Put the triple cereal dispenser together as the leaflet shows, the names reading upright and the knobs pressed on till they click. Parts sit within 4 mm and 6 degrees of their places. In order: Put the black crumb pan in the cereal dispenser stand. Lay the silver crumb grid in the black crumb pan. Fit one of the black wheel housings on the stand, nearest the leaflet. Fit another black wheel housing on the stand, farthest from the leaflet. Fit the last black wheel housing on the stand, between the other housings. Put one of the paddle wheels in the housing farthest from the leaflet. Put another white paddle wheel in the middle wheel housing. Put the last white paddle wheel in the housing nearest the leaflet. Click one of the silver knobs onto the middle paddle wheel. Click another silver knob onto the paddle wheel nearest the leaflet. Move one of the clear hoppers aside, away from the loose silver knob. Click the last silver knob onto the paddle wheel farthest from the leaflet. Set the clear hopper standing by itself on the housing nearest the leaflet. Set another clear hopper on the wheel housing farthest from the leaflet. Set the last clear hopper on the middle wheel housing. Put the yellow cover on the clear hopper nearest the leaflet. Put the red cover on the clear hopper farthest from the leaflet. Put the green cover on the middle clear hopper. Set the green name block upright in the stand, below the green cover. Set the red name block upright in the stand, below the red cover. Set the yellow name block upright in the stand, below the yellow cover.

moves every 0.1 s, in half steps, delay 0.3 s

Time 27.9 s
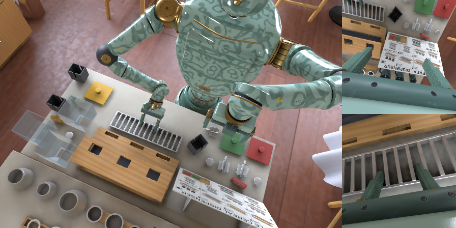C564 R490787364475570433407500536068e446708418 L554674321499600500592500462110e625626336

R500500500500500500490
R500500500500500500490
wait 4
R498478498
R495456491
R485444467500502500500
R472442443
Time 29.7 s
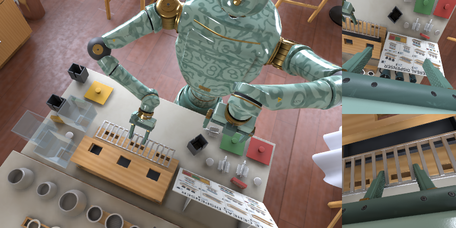C564 R479769342473571435408500538059e442692412 L554674321499600500592500462110e625626336

R474512442
R473506439
R477502448
R482500459e517492470
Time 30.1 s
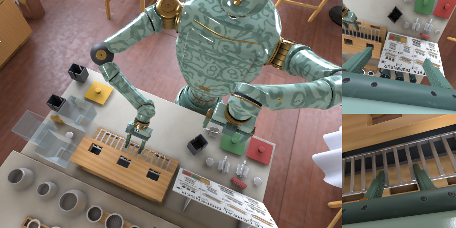C564 R474776331473571435408500538059e445694408 L554674321499600500592500462110e625626336

R491500478e511494481
Re503500494
R500498502
hold
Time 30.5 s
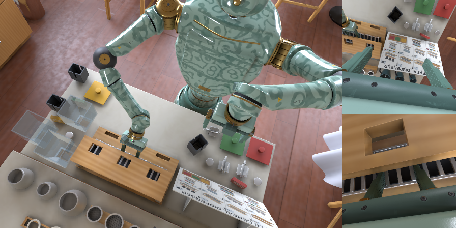C564 R469777320473571435408500538059e449693401 L554674321499600500592500462110e625626336

R500498500
R499504494
R499512490498500502500
R499516492
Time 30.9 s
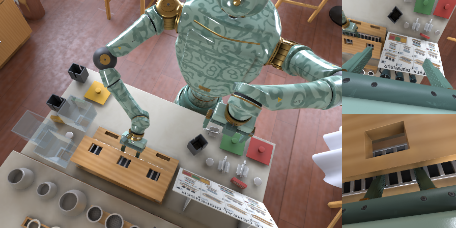C564 R469777319473571435408500538059e449693401 L554674321499600500592500462110e625626336

R500518498
R502522502498502500500
R500520502
R502512500
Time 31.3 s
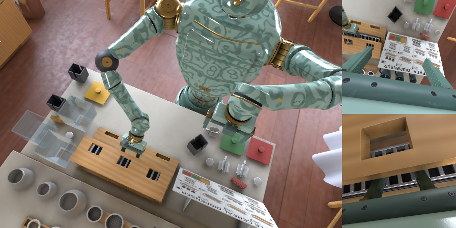C564 R469780318473570434408500538059e451695400 L554674321499600500592500462110e625626336

hold
hold
hold
R502502502500500500510
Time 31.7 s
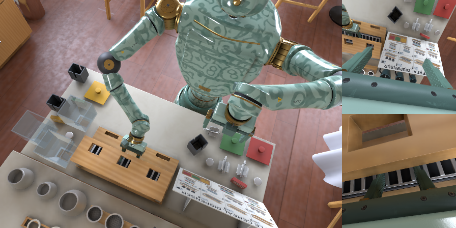C564 R469784318472569434408500539059e452698399 L554674321499600500592500462110e625626336

R502502502500500500509
hold
hold
hold
R500502500
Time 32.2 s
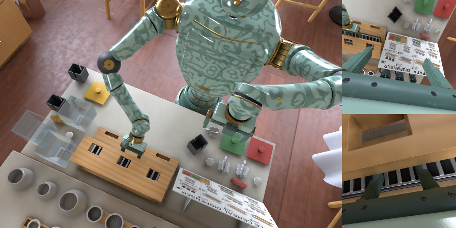C564 R469784318472569434408500539068e452698399 L554674321499600500592500462110e625626336

hold
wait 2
R509484520 L514518502500504502500
R517464539 L528540502499512504500
R524448556 L542558504499528510500
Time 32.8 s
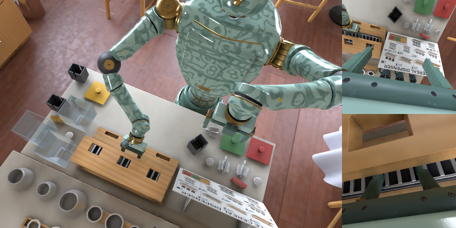C564 R469784317472569433408500539068e452698399 L554674321499600500592500462110e625626336

R534444568 L550570505497544518500
R556448561503502496500 L556578504495552521500
R574458547507504493508 L558582505491556521500
R583472526514508488500e519492466 L556582504489558521500
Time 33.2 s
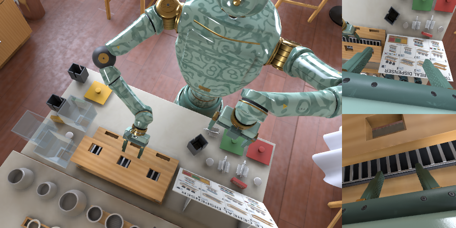C564 R473776327472570434408501539068e447695404 L560684321494600499585505448110e633633333

R587484513519512481500 L556582506487558520500
R586486505523514479500 L556580506485556522500
R586486505523516479500 L556580506483554522500
R586486507523518479500 L554576504481550519500
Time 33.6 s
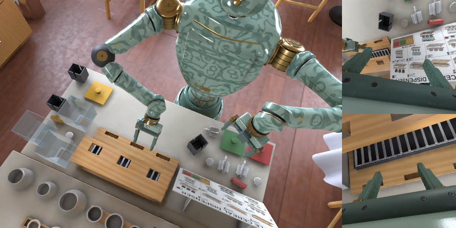C564 R489768336475576440410505543076e447693404 L573702322477597498554511416110e654653331

R584486506525518479500 L550570505482542515500
R584484504525516479500 L540556506489526508500
R584484504525518481500 L530538504495512503500
R582484504525518483500 L516518500498504502500
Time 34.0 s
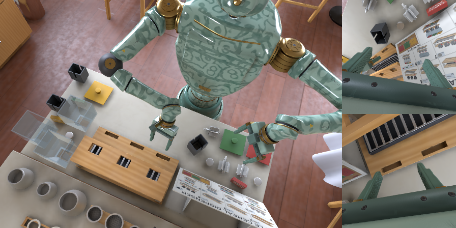C564 R508765337482589457417510556076e455692393 L584720323461592497516504401110e674670341

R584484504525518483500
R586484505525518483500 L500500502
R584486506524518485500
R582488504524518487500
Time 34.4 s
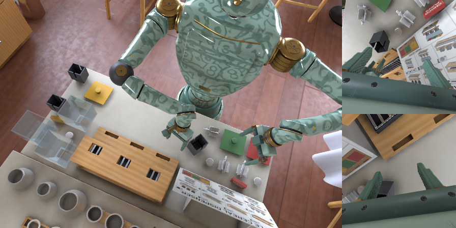C564 R527762338490597477427509568076e467690382 L590727323457590497507500400110e681674348

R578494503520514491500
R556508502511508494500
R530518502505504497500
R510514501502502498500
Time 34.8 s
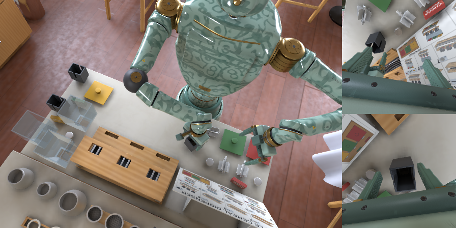C564 R545759339498600496438502579076e481689375 L589727324458591497507500400110e681674348

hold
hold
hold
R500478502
